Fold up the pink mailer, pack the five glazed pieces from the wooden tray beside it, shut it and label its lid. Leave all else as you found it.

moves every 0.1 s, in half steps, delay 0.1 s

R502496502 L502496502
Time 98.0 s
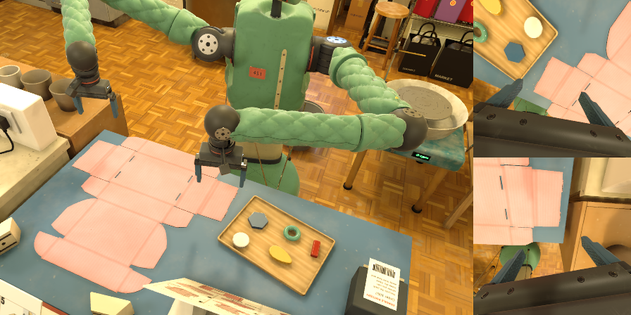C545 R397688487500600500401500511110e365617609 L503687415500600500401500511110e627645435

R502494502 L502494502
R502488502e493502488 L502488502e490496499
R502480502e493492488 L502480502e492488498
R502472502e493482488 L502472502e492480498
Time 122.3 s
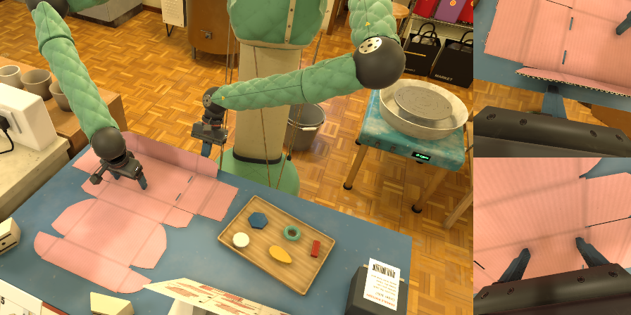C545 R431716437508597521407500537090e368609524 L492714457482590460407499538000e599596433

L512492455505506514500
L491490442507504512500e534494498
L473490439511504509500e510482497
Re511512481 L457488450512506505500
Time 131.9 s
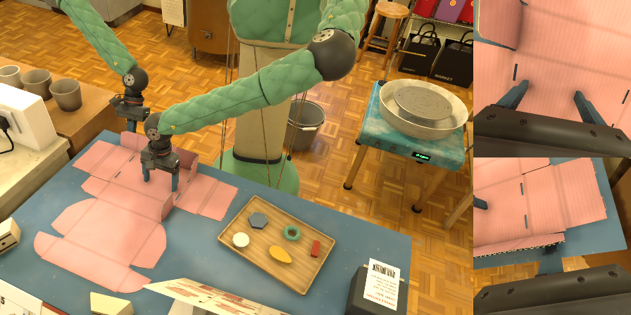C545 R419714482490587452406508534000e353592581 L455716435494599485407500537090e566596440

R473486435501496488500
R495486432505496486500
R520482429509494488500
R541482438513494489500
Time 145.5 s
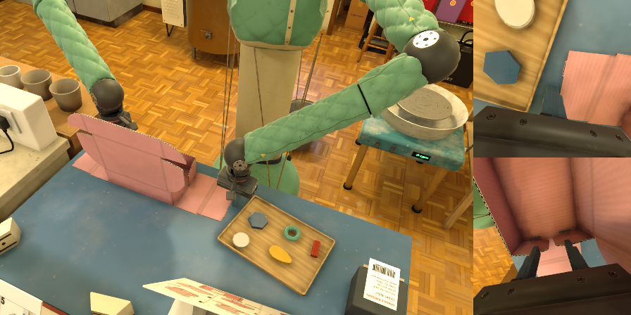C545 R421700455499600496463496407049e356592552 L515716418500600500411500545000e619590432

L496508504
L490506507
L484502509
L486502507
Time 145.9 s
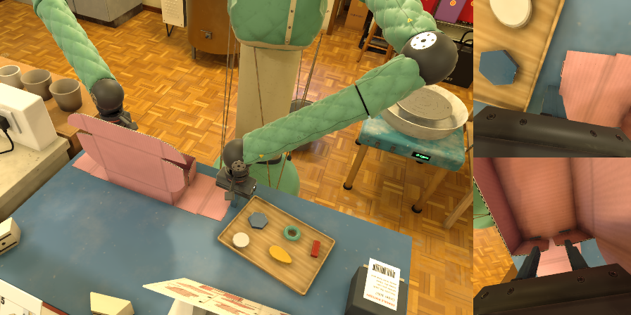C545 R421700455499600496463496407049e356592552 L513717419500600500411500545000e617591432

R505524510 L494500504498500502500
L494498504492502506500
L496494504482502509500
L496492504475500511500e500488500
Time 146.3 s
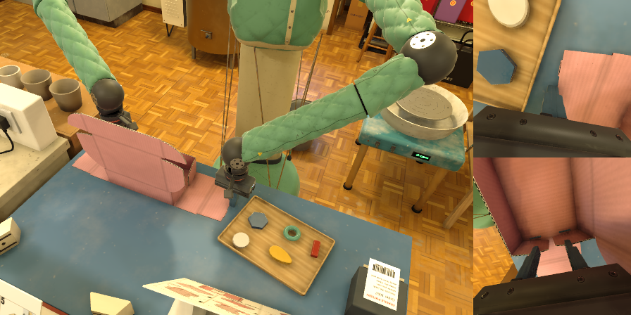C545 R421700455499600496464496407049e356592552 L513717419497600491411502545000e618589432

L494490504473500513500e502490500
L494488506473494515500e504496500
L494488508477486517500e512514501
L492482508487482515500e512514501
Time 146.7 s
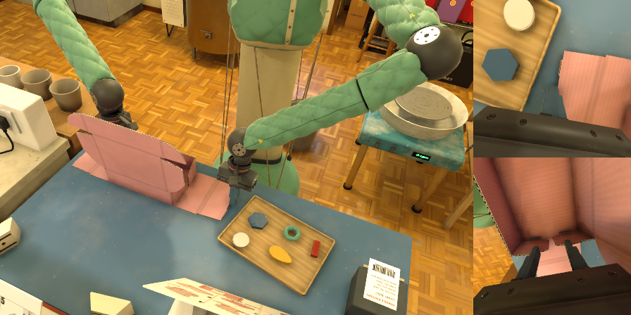C545 R421700455499600496464496407049e356592552 L513716419491596473408502539000e620588432

L492480508499484510500e510512501
L490480505506496508500e512506501
L490476503511508509500e516496501
L488474503513510519500e538504504
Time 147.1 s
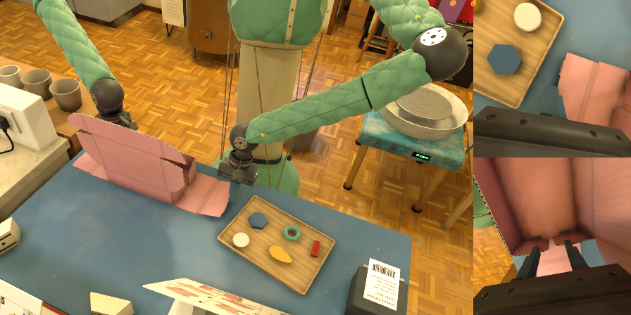C545 R421700455499600496464496407049e356592552 L512711420484596476407494536000e623587433

L486474505514504531500e556516507
L482476507514502537500
L479478511516500537500
L471482514516500537500
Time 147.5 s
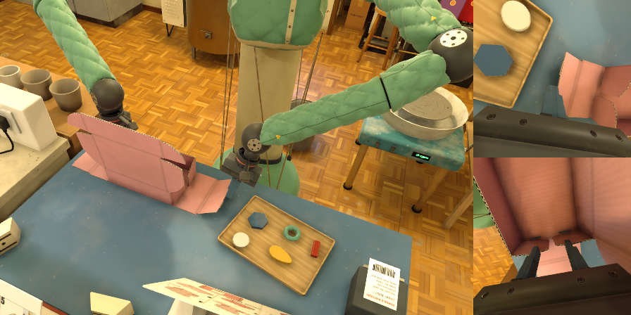C545 R421700455499600496464496407049e356592552 L509707421464592485411471535000e636591435

L463488516516500539500e537548512
L461496518514500537500e525548511
L465496518512500533512
L473484515507500520500
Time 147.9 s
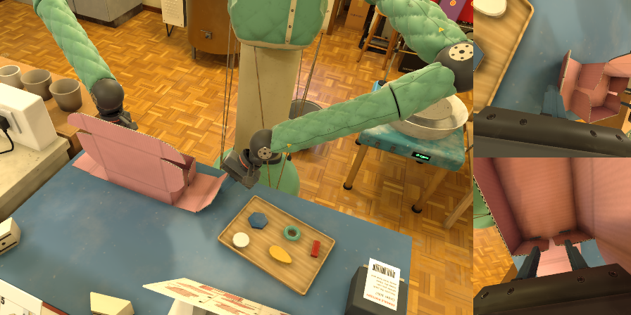C545 R421700455499600496464496407049e356592552 L501706424441581494422446531000e643600438

L477468513502500508538
L477468513
L479474511500500502534
L477480513
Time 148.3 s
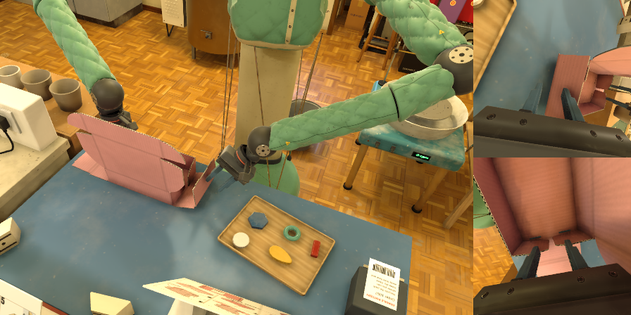C545 R421700455499600496464496407049e356592552 L496700426439579495424443530059e642600437

L473486513500500500529e466494492
L467494516
L461498518
L455502522
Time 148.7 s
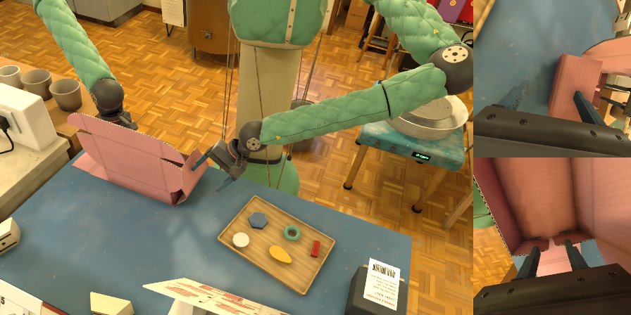C545 R421700455499600496464496407049e356592552 L489699428438579495424442530088e637600436

L445502527500500500484
L445504527e440514493
L453504524e444512495
L473502515
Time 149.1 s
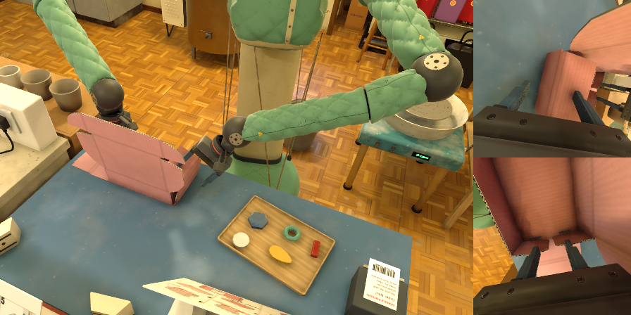C545 R421700455499600496464496407049e356592552 L477699433438578495424442530072e627605435

L492502506
hold
hold
hold
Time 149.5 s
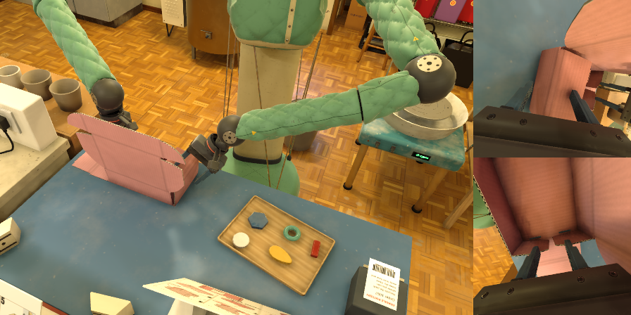C545 R421700455499600496464495407049e356592552 L476700434438578495424442530072e626605435

hold
L486502509496502492488
L471504514493502484482
L473506513489500475500
L488510507486500467479e415462492
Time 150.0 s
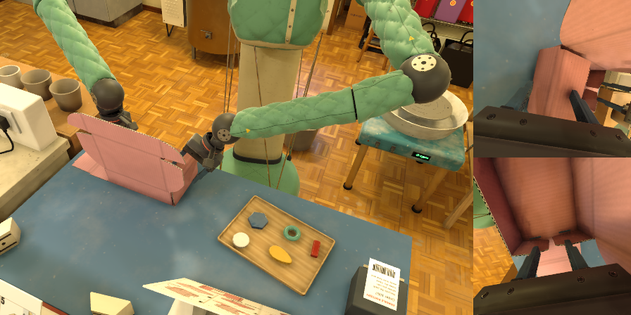C545 R421700455499600496464496407049e356592552 L471701435446584492419452533054e616603434

L498512502486500465500e414456494
L502512502484500465496e414454496
L506514500484500465500
L506518500486500465494
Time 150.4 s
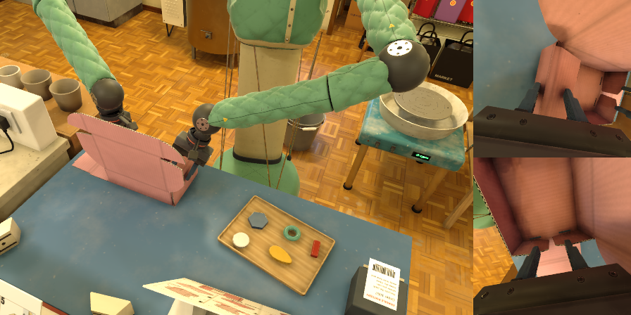C545 R421700455499600496463495407049e356592552 L471703436466593483411474536046e599594433

L506518500486500469500
L506520500489500477494
L508520500493500482500
L506520500495500488490
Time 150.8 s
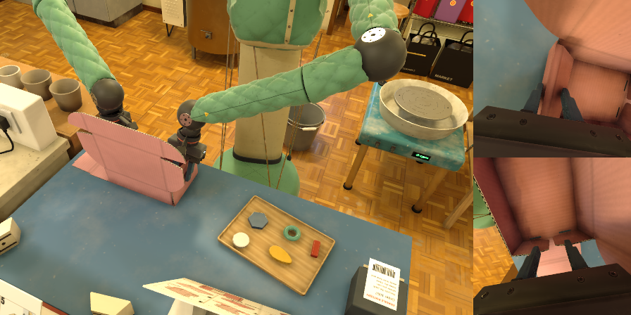C545 R421700455499600496463496407048e356592552 L472707435486596476407496538035e587590434

L510512497498500494492e480506505
L508506500500500500490e490506503
L512502497
L514496497500500500490
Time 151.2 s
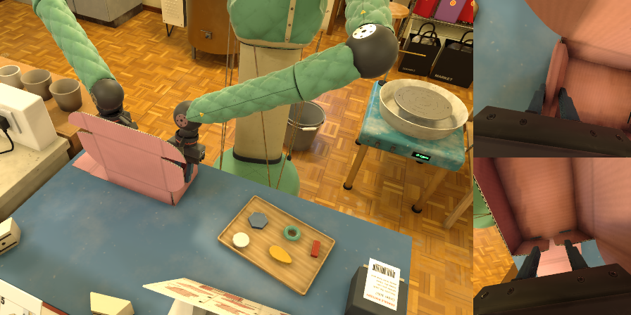C545 R421700455499600496464496407048e356592551 L473708435489596474407500537025e587589434

L512494497500500500490
L510492497500500498490
L508492498498500496490
L508492498498500496490
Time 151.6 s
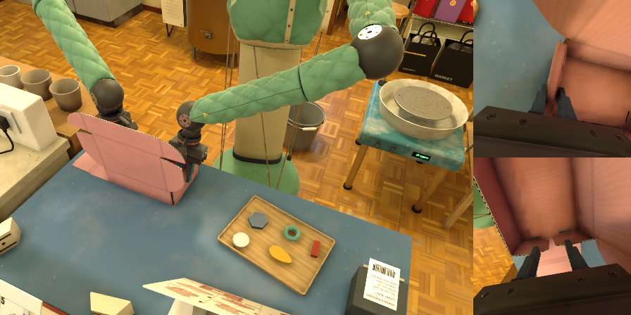C545 R421700455499600496464496407049e356592552 L474707434488596475407498537019e589589434

L508496500498500496491
L508498500498500496492
L506504500498500498494
L506512498500500500494
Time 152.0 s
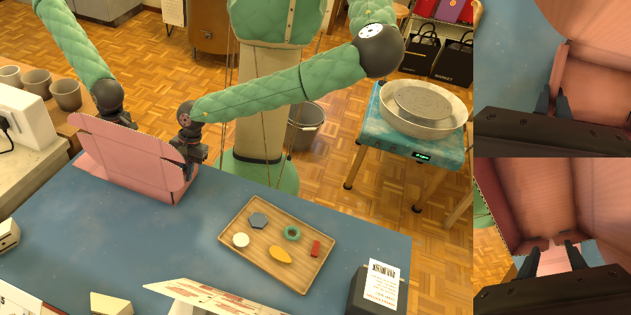C545 R421700455499600496464496407049e356592552 L475706434489596474407500537012e589588434

L506518498500500500494
L508526498
L508534498
L508542498e488530505
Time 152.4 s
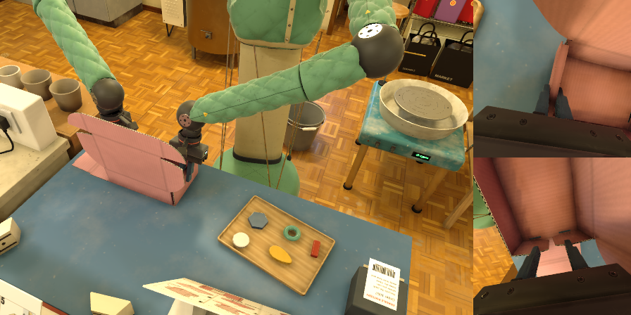C545 R421700455499600495464495407049e356592551 L475707434489596474407500537012e589589434

L508542498500500500500
L506538500
hold
hold
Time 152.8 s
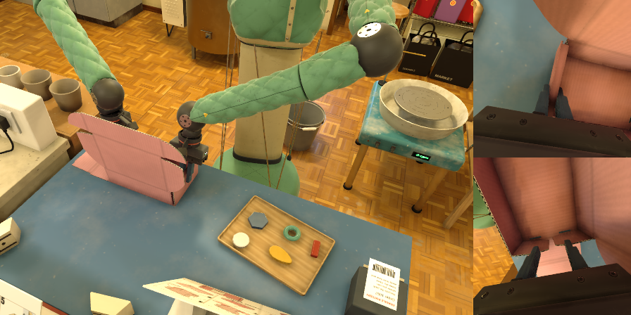C545 R421700455499600496464496407048e357591551 L475707434489596474407500538012e588589434

hold
R500496498504504498506 L506528500
R494472492508506496500 L504518500
R484454499 L504510502500500500500
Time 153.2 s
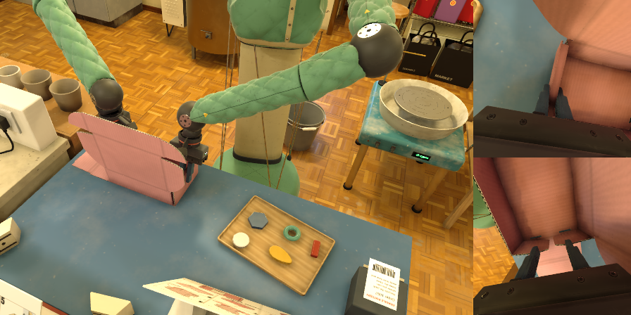C545 R420698454500600499462499408051e357591551 L475707434489596474407500538012e588589434

R473450515502500500497 L506502502
R459464530500500500500 L522500495
R452480537500504500476 L541500488e522504497
R450496537500520500500 L551500485e534496494
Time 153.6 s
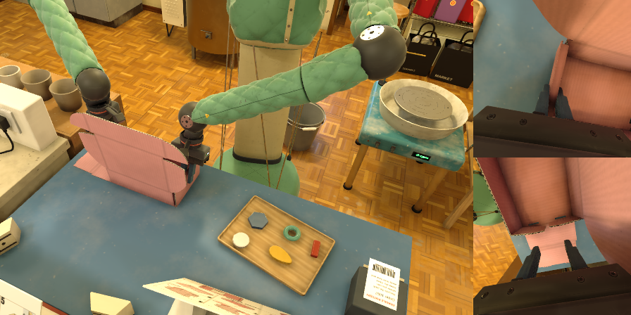C545 R411691458501600500460500408030e354588561 L479707433489596474407500538012e592588433

R448506535500538500483e496502538 L549502485
R448518533500558500500e498498530 L528510491
R449526529500570502487e499494518 L506518500
R455542528500574502500 L498520506
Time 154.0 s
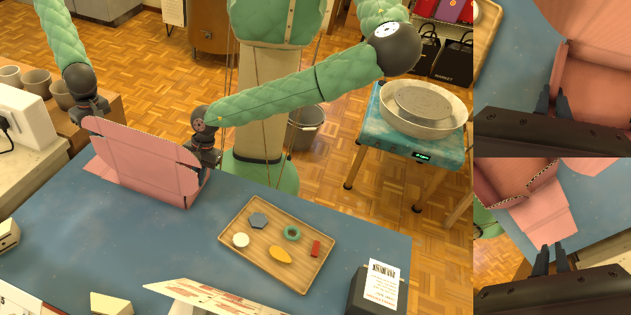C545 R400695465500600500429500430000e353588571 L485707431489596474407500538012e597586433

R461548522500576500500
R471554518500576500500
R477556513500578500500
R486556509500578500500
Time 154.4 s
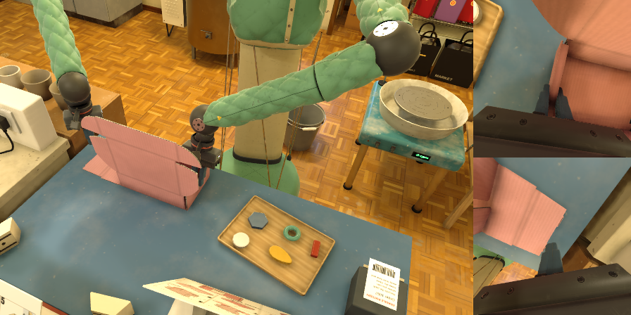C545 R392708469500600500401500488000e353589572 L485707431490596474407500538012e596586433

R492550506500574500500
R498538504500562502500
R500526502500550502500e503510472
R504512502500528500500e501502480
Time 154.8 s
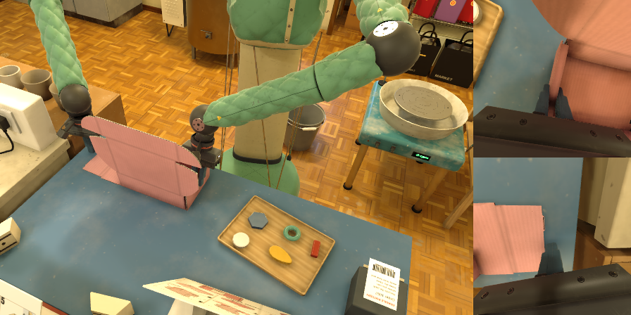C545 R391716469500600500404500527000e354592569 L485707431490596474407500538012e596586433

hold
hold
hold
R500504496500498500500
R502510492500496500500
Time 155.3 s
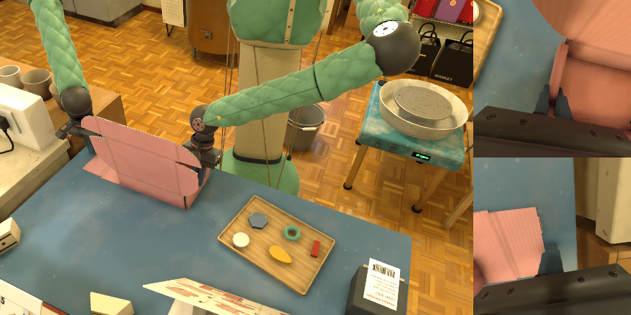C545 R391717469500600500405500530000e354592568 L485707431490596474407500538012e596586433

R510508491
R516502493
R516502493
R510500495498500500500
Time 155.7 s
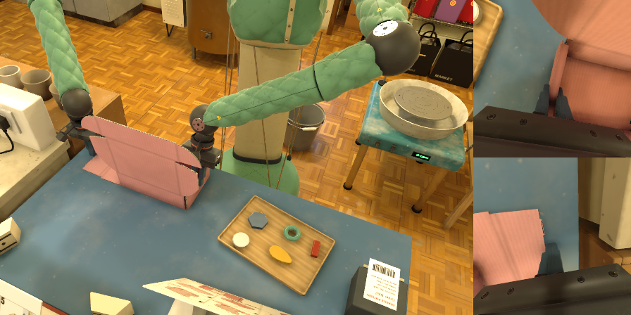C545 R392717468500600500404500529000e354592566 L485707431490596474407500538012e596586433

R510498497490498503500
R508494498480498507500
R508492498472500509500
R508490498470502510500
